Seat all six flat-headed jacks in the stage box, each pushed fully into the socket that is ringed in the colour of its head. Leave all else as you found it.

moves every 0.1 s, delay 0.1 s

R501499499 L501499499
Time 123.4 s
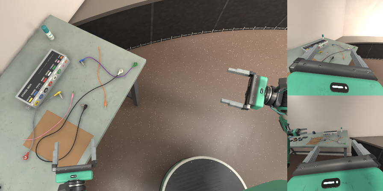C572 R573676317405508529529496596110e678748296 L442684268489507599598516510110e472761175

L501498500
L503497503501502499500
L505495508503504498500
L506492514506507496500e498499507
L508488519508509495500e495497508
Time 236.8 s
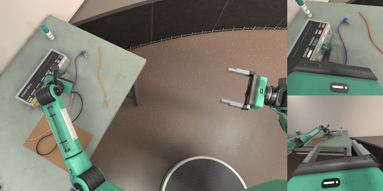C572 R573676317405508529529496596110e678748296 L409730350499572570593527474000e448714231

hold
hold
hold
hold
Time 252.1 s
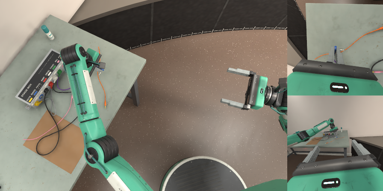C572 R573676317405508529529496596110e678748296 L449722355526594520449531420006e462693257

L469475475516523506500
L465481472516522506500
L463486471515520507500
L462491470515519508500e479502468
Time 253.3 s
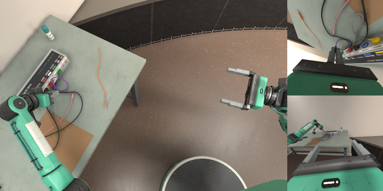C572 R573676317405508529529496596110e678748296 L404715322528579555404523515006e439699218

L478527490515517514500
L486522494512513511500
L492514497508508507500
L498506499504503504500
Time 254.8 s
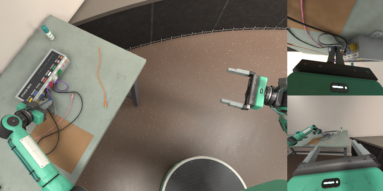C572 R573676317405508529529496596110e678748296 L393728317528571565410495544006e439706213

L500498500
L499499501
L498499502
L497499502500501500500
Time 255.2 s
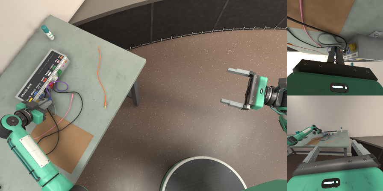C572 R573676317405508529529496596110e678748296 L392728317528571565410495544006e439706214

L497498502
L497499502500500500500
L497498501
L498498501
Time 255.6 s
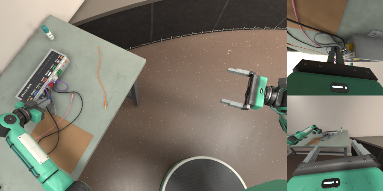C572 R573676317405508529529496596110e678748296 L390728318529571565410496544006e440704218

L499498500
L499497500
L498497500
L498498501
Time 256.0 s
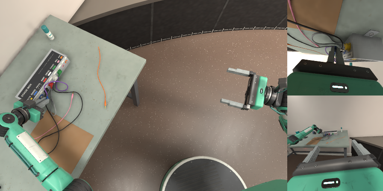C572 R573676317405508529529496596110e678748296 L389728319529571565410496544006e440703220

L497498501
L497498501
L497498502
L497499502
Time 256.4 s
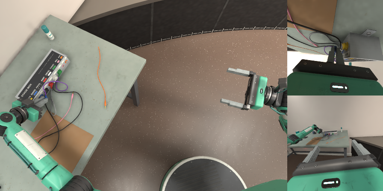C572 R573676317405508529529496596110e678748296 L387728319529571565410496544006e441701223

hold
L500499500501500500510
L501499499500500500506
L502498499
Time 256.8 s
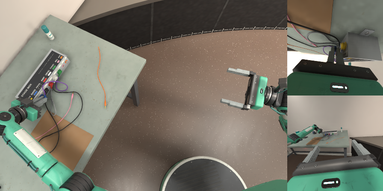C572 R573676317405508529529496596110e678748296 L386728320529570565411496545010e442699225

L502498499500499501500
hold
hold
hold
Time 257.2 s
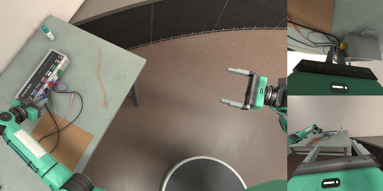C572 R573676317405508529529496596110e678748296 L386728320528571565410496544012e441700224

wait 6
L501496496
L501494494
L503494491501498503500
L507495491501495506488e491514464
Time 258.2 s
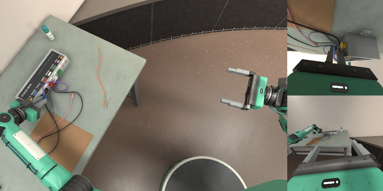C572 R573676317405508529529496596110e678748296 L386727319528571565410495544012e441700223

L510498492500492510500
L513501496500490514500
L511504501500489516500
L506505505501489515500
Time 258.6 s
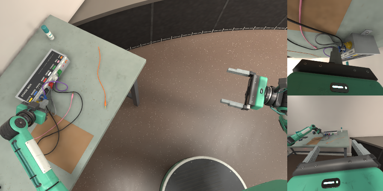C572 R573676317405508529529496596110e678748296 L390728316507574567407480532000e437706205

L503505506501491512500
L502504504501493509500
hold
L502499500500499502500
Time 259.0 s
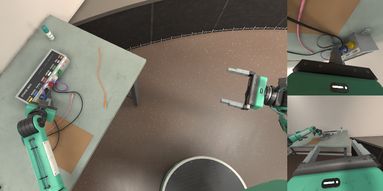C572 R573676317405508529529496596110e678748296 L391730319487573567409465520000e436707198

hold
hold
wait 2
L500498500
hold
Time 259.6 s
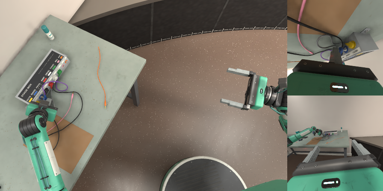C572 R573676317405508529529496596110e678748296 L392730319486573567409464520000e436707198

hold
hold
L500498500
L499499500
L498499501
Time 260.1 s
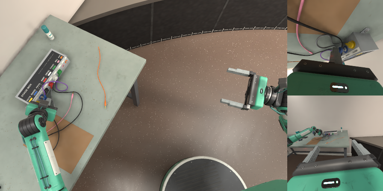C572 R573676317405508529529496596110e678748296 L391730319487573567409464520000e436707198

L497499502
L496498502
L496498502
L495498502
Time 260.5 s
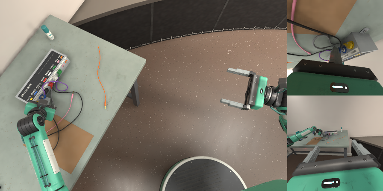C572 R573676317405508529529496596110e678748296 L390730320487573567409464521000e437707200

L495499502
L494499502
L493499503
L492499504
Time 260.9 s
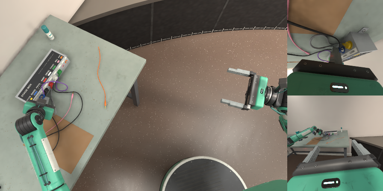C572 R573676317405508529529496596110e678748296 L388730320487573567409465521000e437707202

L491499504
L493499503
L494499502
L495499502
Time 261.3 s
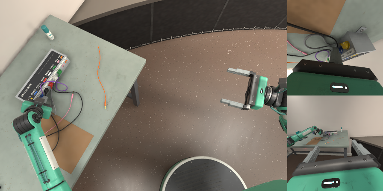C572 R573676317405508529529496596110e678748296 L386730322488573567409465521000e437707205

L494499503
hold
L494499503
hold
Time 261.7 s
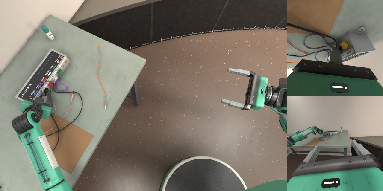C572 R573676317405508529529496596110e678748296 L386730322488574567409465522000e438707206

hold
L497499501
L501497499
L509491494501497503500
L517482489500496504500
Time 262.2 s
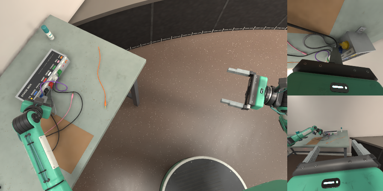C572 R573676317405508529529496596110e678748296 L386730322488573567409465521000e437707205

L523470483499494506500
L525461480498492508540
L527459477498491509540
L530462474498491509540
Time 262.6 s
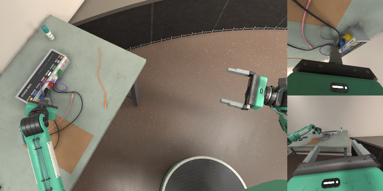C572 R573676317405508529529496596110e678748296 L396718315473573563411456513012e435701192

L532466471498491510540
L534470468498491510540
L534476468498491510540
L533481469498491509528
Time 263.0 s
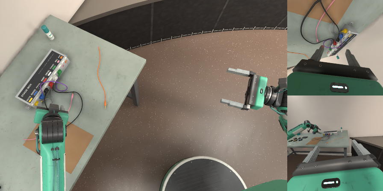C572 R573676317405508529529496596110e678748296 L407706304457569558416445503081e434696183

L526488476499493507500
L518494484499496505500
L509498492499498503500
hold
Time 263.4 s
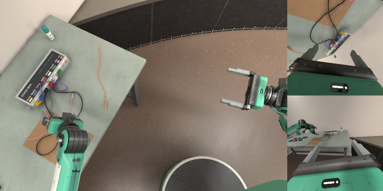C572 R573676317405508529529496596110e678748296 L418700294444564552423436496109e434692178

L501499499
hold
hold
hold
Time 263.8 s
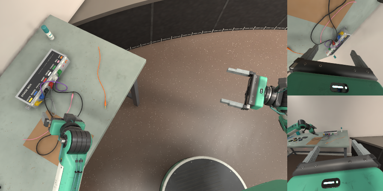C572 R573676317405508529529496596110e678748296 L419700293443564551424436496109e434692178

hold
hold
hold
hold
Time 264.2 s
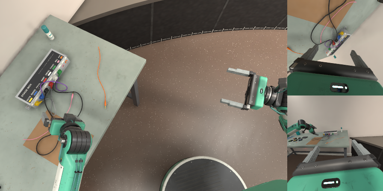C572 R573676317405508529529496596110e678748296 L419700293443564551424436496109e434692178

done
